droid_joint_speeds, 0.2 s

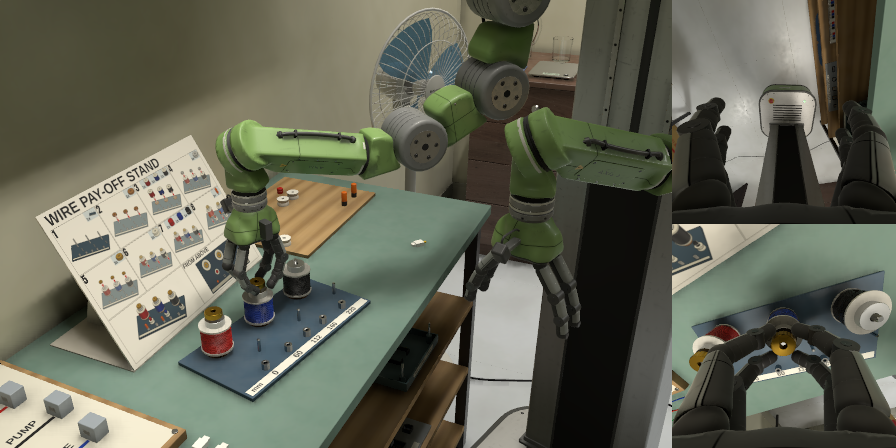R joints 27 6 45 51 46 -128 -153, 509 -415 96, 0 0 -100, -99 13 0, 16, tips 18 -16 147, 18 16 147, -18 16 146, -18 -16 147. L joints -28 -42 95 54 128 138 -114, 388 35 171, 0 0 -100, 0 -100 0, 126, tips 18 74 147, 18 -74 147, -18 -74 147, -18 74 147. Torso joints 754. Base. Camera 1205 430 748, -65 -61 -45, -67 74 -3

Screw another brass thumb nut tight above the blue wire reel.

[0.00, 0.00, 0.00, 0.00, 0.00, 0.00, 0.00, 0.95, -0.001, 0.025, 0.000, 0.000, -0.023, 0.001, 0.000, -0.023, 0.001, 0.000, 0.024, 0.001, 0.00, 0.00, 0.00, 0.00, 0.00, 0.00, 0.00, 0.00, 0.000, 0.000, 0.000, 0.000, 0.000, 0.000, 0.000, 0.000, 0.000, 0.000, 0.000, 0.000, 0.000, 0.000, 0.000, 0.00]
